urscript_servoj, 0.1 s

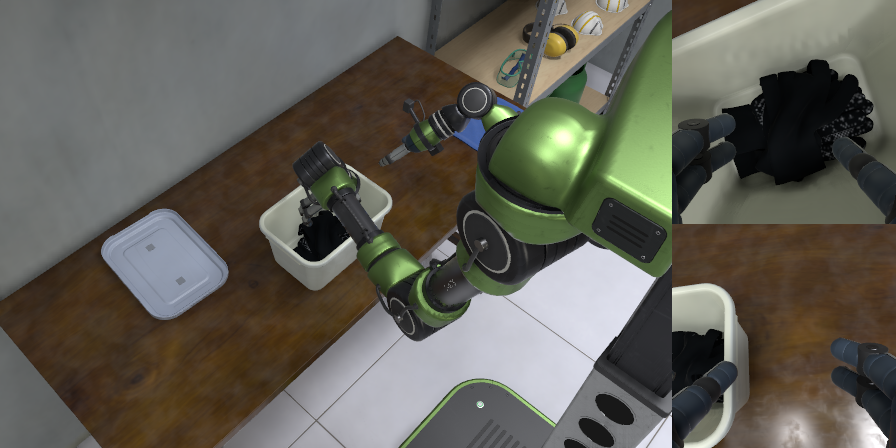R joints 1 -6 114 44 -78 80, 547 -150 200, 57 4 -82, -1 -100 -5, 69, tips 0 -44 146, 12 42 147, -12 43 146. L joints -14 14 86 34 -93 77, 578 50 130, 30 2 -96, -41 -90 -14, 72, tips 0 45 146, 12 -44 147, -12 -44 147. Torso joints 721. Camera -101 737 1303, 43 -45 -78, -72 -69 1
servoj([0.0244, -0.0991, 1.9963, 0.7712, -1.3548, 1.3891]) # right
rq_move(115) # right
set_thumb([0.000, -0.044, 0.146]) # right
set_index([0.012, 0.042, 0.147]) # right
set_middle([-0.012, 0.043, 0.146]) # right
servoj([-0.2383, 0.2474, 1.5082, 0.5923, -1.6243, 1.3413]) # left
rq_move(109) # left
set_thumb([0.000, 0.045, 0.146]) # left
set_index([0.012, -0.044, 0.147]) # left
set_middle([-0.012, -0.044, 0.147]) # left
set_torso([0.721])

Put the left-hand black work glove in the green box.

servoj([0.0242, -0.0996, 1.9972, 0.7709, -1.3548, 1.3894]) # right
rq_move(114) # right
set_thumb([0.000, -0.043, 0.146]) # right
set_index([0.012, 0.043, 0.147]) # right
servoj([-0.2516, 0.2064, 1.7174, 0.6010, -1.7589, 1.4486]) # left
rq_move(16) # left
set_thumb([0.000, 0.071, 0.146]) # left
set_index([0.012, -0.069, 0.147]) # left
set_middle([-0.012, -0.068, 0.147]) # left
